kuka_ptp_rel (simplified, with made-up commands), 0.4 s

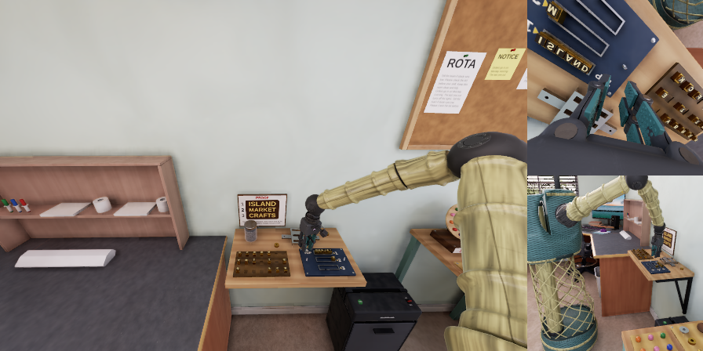R joints 131 47 21 106 -64 -47 25, 700 -390 73, 1 9 -100, -11 99 9, 27. Torso joints 716. Base. Camera 140 -27 728, 88 -24 -41, -26 -96 0

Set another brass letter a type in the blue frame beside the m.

PTP_REL {A1 -0.16, A2 -15.58, A3 -5.17, A4 -1.59, A5 5.74, A6 2.61, A7 42.04}
